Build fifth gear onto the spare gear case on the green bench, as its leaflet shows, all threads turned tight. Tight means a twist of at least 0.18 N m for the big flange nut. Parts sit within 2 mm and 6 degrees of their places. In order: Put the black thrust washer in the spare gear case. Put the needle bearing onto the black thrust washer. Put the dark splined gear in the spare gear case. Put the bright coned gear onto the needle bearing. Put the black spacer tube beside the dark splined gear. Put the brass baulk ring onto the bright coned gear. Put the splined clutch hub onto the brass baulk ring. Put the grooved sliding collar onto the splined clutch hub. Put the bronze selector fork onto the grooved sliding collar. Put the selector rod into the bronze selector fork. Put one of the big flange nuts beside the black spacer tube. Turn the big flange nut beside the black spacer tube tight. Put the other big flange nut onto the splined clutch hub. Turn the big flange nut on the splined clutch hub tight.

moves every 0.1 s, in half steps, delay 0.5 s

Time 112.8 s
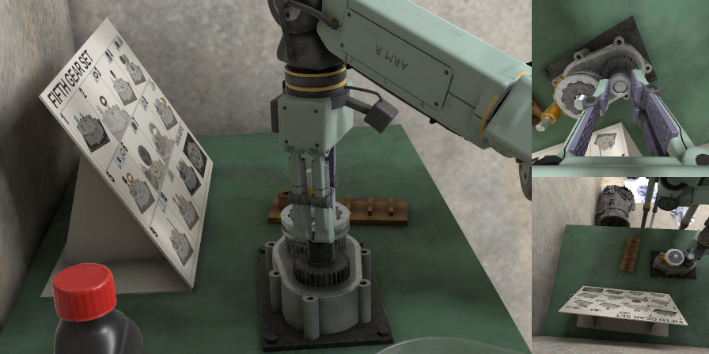C523 R511598452500600500457500410026e573568394

R500500500500410500500e536446513
R502500501500390500500e534450513
R500500500500388500500e518476507
R500500500500386500500e506494502
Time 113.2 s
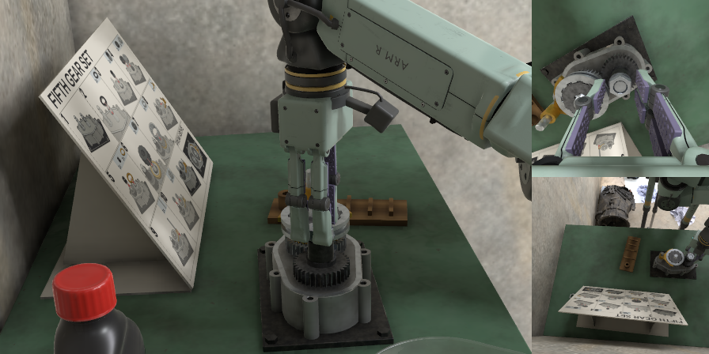C523 R511598452500600500459500409040e573568394

R500498500500386500500e500500500
R500498500499384502500e501500498
R500500500499386502500e501500498
R500500500500386500500e500504497
